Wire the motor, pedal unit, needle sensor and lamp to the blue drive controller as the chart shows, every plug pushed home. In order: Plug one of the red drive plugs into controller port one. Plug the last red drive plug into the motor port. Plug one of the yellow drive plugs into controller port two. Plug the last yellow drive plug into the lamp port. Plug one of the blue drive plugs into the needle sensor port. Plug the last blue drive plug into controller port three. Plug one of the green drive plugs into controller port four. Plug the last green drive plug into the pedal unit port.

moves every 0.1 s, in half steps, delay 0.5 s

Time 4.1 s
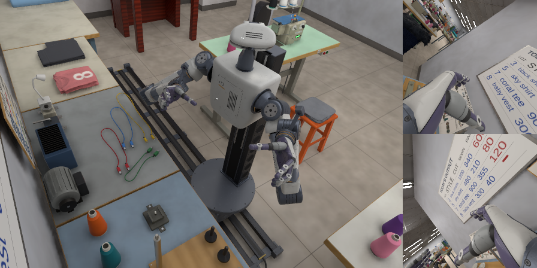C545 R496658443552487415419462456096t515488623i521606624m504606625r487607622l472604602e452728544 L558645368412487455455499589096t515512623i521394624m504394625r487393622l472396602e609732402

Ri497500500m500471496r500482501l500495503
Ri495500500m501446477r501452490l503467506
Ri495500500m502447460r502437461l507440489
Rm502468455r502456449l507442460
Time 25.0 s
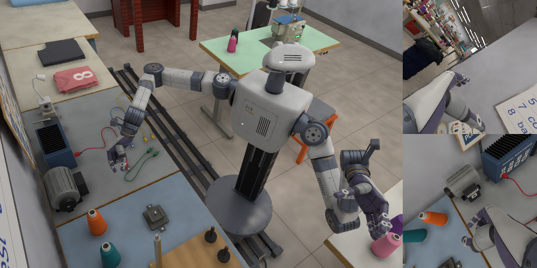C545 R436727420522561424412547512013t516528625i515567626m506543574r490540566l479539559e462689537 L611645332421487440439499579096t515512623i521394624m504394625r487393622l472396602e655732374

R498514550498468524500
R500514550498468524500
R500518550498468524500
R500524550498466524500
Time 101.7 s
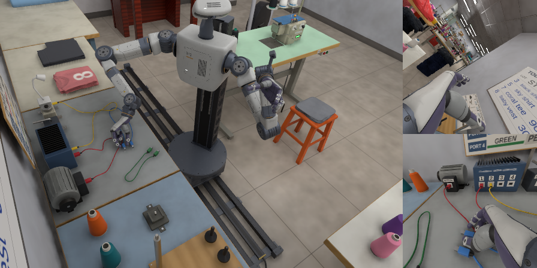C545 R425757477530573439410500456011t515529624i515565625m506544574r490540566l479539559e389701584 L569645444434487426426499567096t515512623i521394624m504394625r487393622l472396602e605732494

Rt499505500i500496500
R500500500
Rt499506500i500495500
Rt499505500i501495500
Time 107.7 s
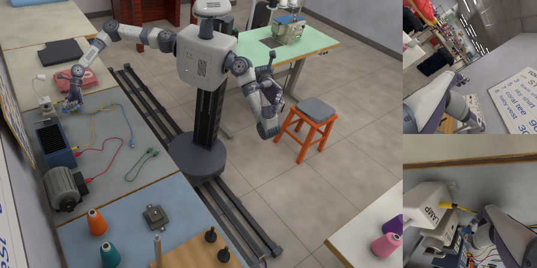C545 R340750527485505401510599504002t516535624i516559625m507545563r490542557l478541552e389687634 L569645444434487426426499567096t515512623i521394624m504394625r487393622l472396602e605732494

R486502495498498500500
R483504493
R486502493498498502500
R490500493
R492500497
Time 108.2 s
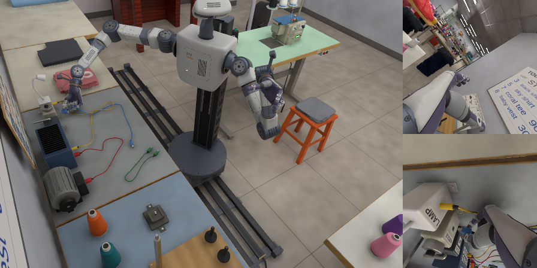C545 R340750528485506401510599504002t515536624i516559625m507545563r490542557l478541552e389687634 L569645444434487426426499567096t515512623i521394624m504394625r487393622l472396602e605732494

R494500498
R494500496
R494500496500500498500
R494498496502500496500
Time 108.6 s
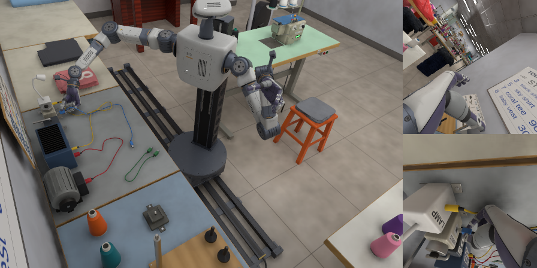C545 R337750526486504401510599503002t515536624i516559625m507545563r490542557l478541552e388688632 L569645444434487426426499567096t515512623i521394624m504394625r487393622l472396602e605732494

R494496496504500494500t501510497i501490497r500501499
Rt502511496i502488496
Rt502513496i502487496
Rt502514495i502485495
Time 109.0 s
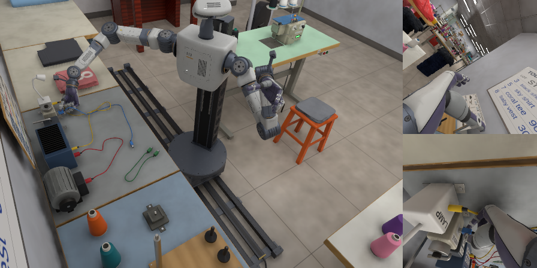C545 R336750526486504401509600503002t515536624i516559625m507545563r490542557l478541552e388688630 L569645444434487426426499567096t515512623i521394624m504394625r487393622l472396602e605732494

Rt503516495i503483494
R494498496t503521492i504479491
R491494491505500492500t505532484i507468483
R487488489509500485500t506537480i508463478
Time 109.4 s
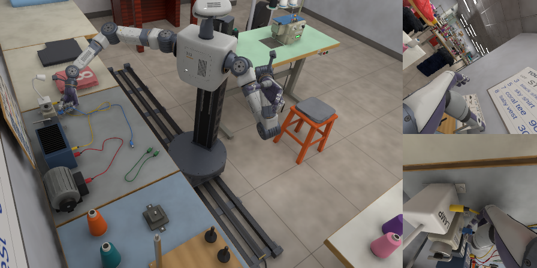C545 R335750525486507401512599505001t514536624i516559625m507545563r490543556l478541551e388688629 L569645444434487426426499567096t515512623i521394624m504394625r487393622l472396602e605732494

R483488485507502486500
R481490483t507536480i508462478
R479492482
R479490482
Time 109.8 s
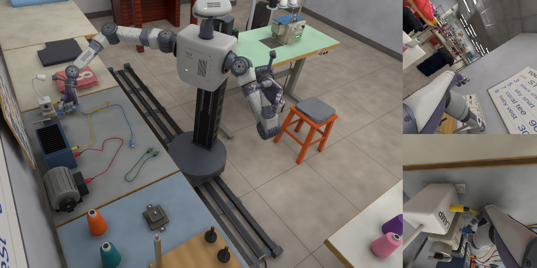C545 R335750525486507401512599505000t514537624i516559626m507545563r490543556l478541551e388688629 L569645444434487426426499567096t515512623i521394624m504394625r487393622l472396602e605732494

R483492483
R485492485
hold
hold
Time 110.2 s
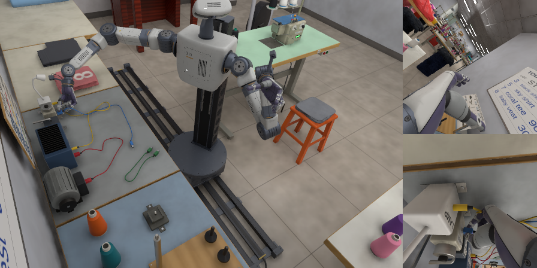C545 R333749524487513402521597510000t511541622i515562626m507545563r490543556l478541551e386688625 L569645445434487427426499567096t515512623i521394624m504394625r487393622l472396602e605732493

hold
R496496494500500502500
R502500500500500500500t509529484i508459478
Rt508520491i506467485m500500502r500499502l500500501
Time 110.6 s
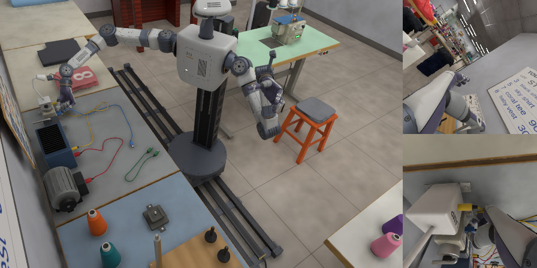C545 R332749523487513402521597510000t510544621i515564626m507545563r490543556l478541551e386688623 L569645445434487427426499567096t515512623i521394624m504394625r487393622l472396602e605732494

Rt506500499i502486495m500500504r500496504l501497503
R500498498t504486502i499501499m500499506r500498508l501497506
Rt504485502i499504499m499499508r500499507l501498506
Rt503485503l500501504
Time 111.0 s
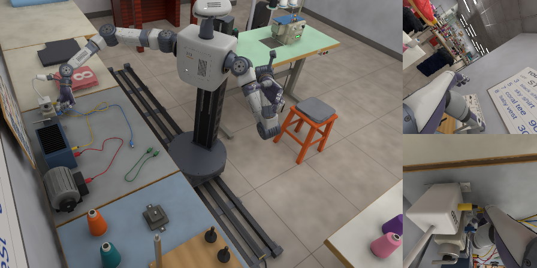C545 R332749523487514402521597511000t510544621i516564626m507545563r490543556l478541551e386688624 L569645445434487426426499567096t515512623i521394624m504394625r487393622l472396602e605732494

Rt503488502i500503500m500499504r500500502l500501503
Rt504490502i500502500m500500502r500500501
R498500502i500500501r500500501
R503498516t505493501i500499500
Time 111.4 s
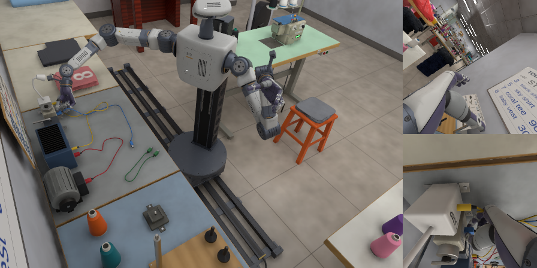C545 R333749523487514402521597511005t513535622i515564625m507544569r490540563l479538557e386688624 L569645444434487426426499567096t515512623i521394624m504394625r487393622l472396602e605732494

R509494535t506493501
R518488550504498506500
R526482552507492513500t499503500
R529476542513488519500t497506500
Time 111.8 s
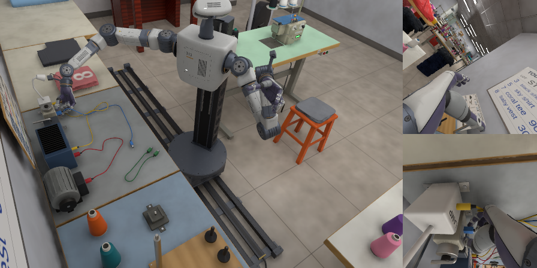C545 R333749524488513402521597511013t513527624i515568625m506544574r490540566l479539560e386688625 L569645444434487426426499567096t515512623i521394624m504394625r487393622l472396602e605732494

R528470528516484525500
R525468518518482529500
R523468514518482531500
R525468514520482532500
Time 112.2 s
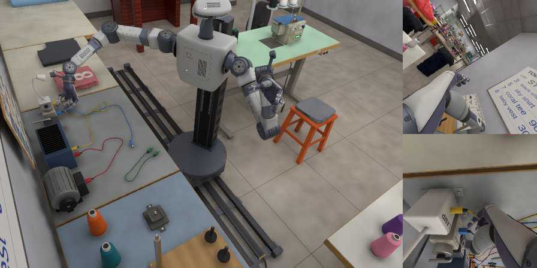C545 R336747532489515402516598513019t518521625i515567625m506544574r490540566l479539560e389686634 L569645444433487427426499567096t515512623i521394624m504394625r487393622l472396602e605732494

R525466514520482532500
R525466512518482531500
R525468512518484531500
R525468512518484531500
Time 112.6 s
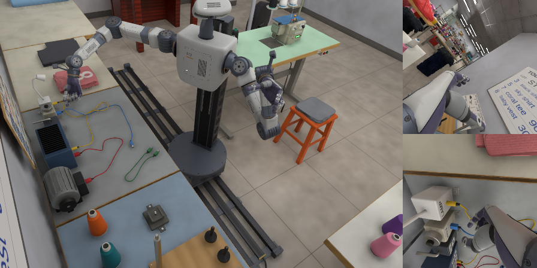C545 R341742536495523403499597524013t515527625i515567625m506544574r490540566l479539560e391684640 L569645444434487426426499567096t515512623i521394624m504394625r487393622l472396602e605732494

R525468514520482532500
R525468512520482530500
R525468512518482529500
R525470512518482529500
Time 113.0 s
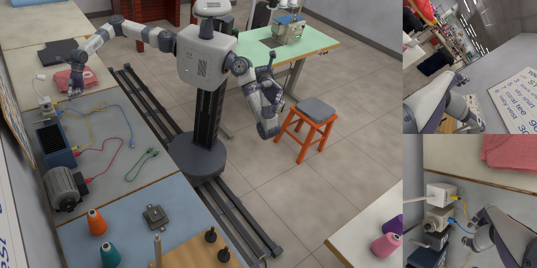C545 R346736539500535406474590534013t515527625i515567625m506544574r490540566l479539560e394683645 L569645444434487426426499567096t515512623i521394624m504394625r487393622l472396602e605732494

R525470512518484529500
R521474510514486525500
R517478507510488521500
R510490505507494513500
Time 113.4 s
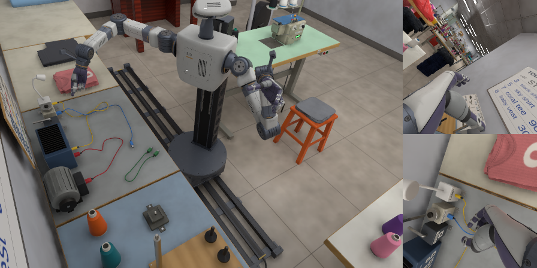C545 R352729542502549413449575541013t515527625i515567625m506544574r490540566l479539560e396682650 L569645444434487426426499567096t515512623i521394624m504394625r487393622l472396602e605732494

R504496500504498504500
R500500500
hold
hold
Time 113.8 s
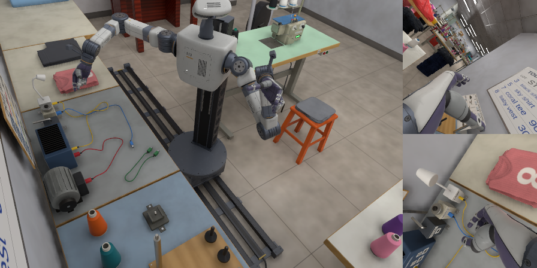C545 R356724545501558419432560542013t515527625i515567625m506544574r490540566l479539560e398681652 L569645444434487426426499567096t515512623i521394624m504394625r487393622l472396602e605732494

B502503497
B506511489
B512522478
B518533467
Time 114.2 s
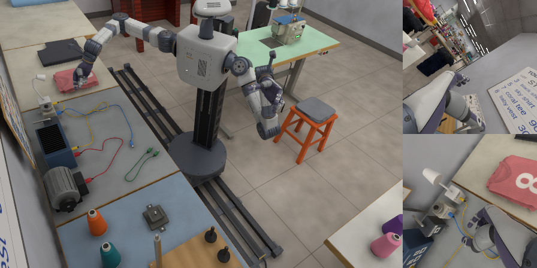C545 R357724545501560420431558543013t515527625i515567625m506544574r490540566l479539560e398681652 L569645444434487426426499567096t515512623i521394624m504394625r487393622l472396602e605732494

B522544457
B524552450
B524556447
B523559445
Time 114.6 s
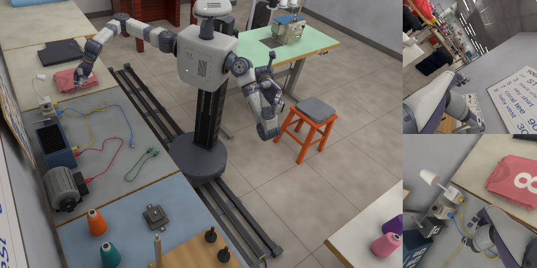C545 R357724546499560420432558544013t515527625i515567625m506544574r490540566l479539560e400681652 L567645442432487428427500569096t515512623i521394624m504394625r487393622l472396602e605732491

B520559445
B516555449
B512548456
B508537466
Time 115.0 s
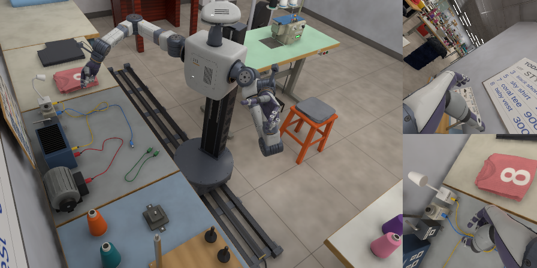C545 R365724551488560421438558553013t515527625i515567625m506544574r490540566l479539560e418681650 L559645419423487437437499578096t515512623i521394624m504394625r487393622l472396602e603732466

B504526476
B502514487
hold
hold
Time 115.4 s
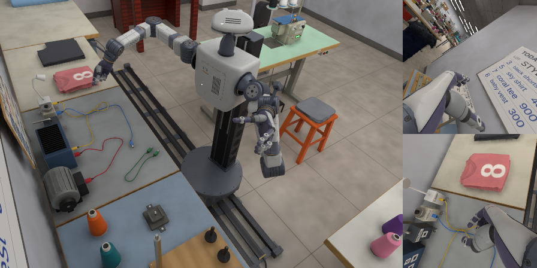C545 R379723557475560424448558563013t515527625i515567625m506544574r490540566l479539560e452681646 L548646393413487452451499587096t515512623i521394624m504394625r487393622l472396602e598732429

hold
hold
hold
hold
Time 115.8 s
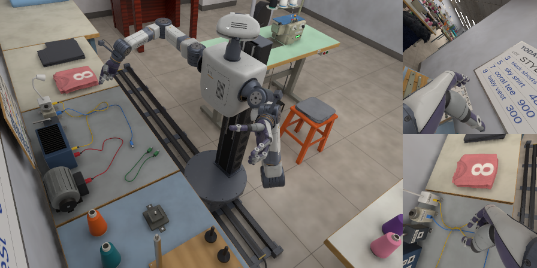C545 R384723559471560425451558565013t515527625i515567625m506544574r490540566l479539560e461681644 L544645388411487456456499590096t515512623i521394624m504394625r487393622l472396602e596732421

hold
hold
hold
hold
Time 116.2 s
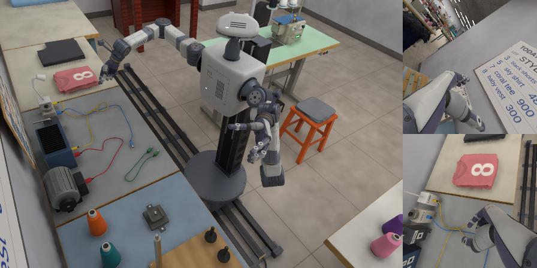C545 R383724559471560425451558565013t515527625i515567625m506544574r490540566l479539560e460681644 L544645388411487456455499590096t515512623i521394624m504394625r487393622l472396602e596732421

R511502485502492504500
R520506469501484508500
R531508456503478510500
R534508452503474512500
R540510443503470514500
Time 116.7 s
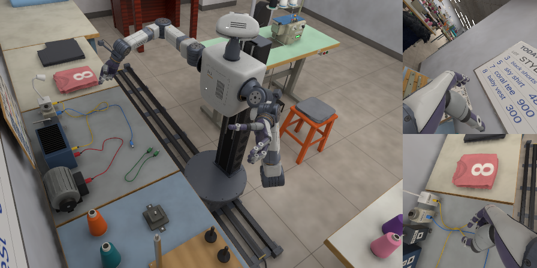C545 R383724559471560425451558565013t515527625i515567625m506544574r490540566l479539560e460681644 L544645388411487456456499590096t515512623i521394624m504394625r487393622l472396602e596732421

R543512437503466516500
R547512431505464518500
R547512431505464518500
R547510431503464516500
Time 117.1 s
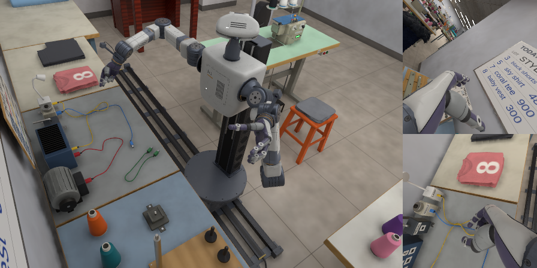C545 R387725554475559423443555561013t515527625i515567625m506544574r490540566l479539560e460681644 L544645388411487456456499590096t515512623i521394624m504394625r487393622l472396602e596732421

R545510433503466516500
R547510431505464518500
R547512429505464518500
R547512429505464516500
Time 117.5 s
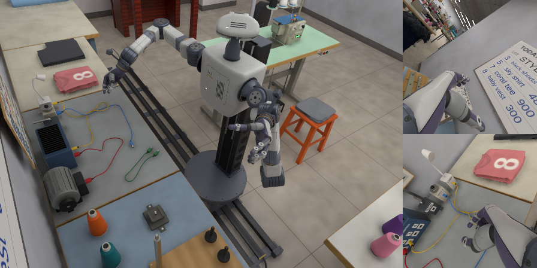C545 R397727540488560421423544545013t515527625i515567625m506544574r490540566l479539560e457682641 L544645388411487456455499590096t515512623i521394624m504394625r487393622l472396602e596732421

R547510429503464516500
R547510429503464518500
R547510431503464518500
R547510429505464518500e462508451
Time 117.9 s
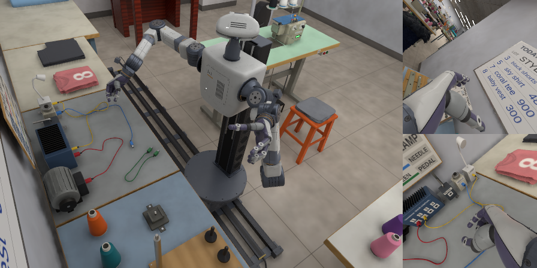C545 R406729528499561421410535528013t515527625i515567625m506544574r490540566l479539560e453683638 L544645388411487456455499590096t515512623i521394624m504394625r487393622l472396602e596732421

R547512431505464516500
R547510429505464518500
R547512429505464518500
R547518429503466518500
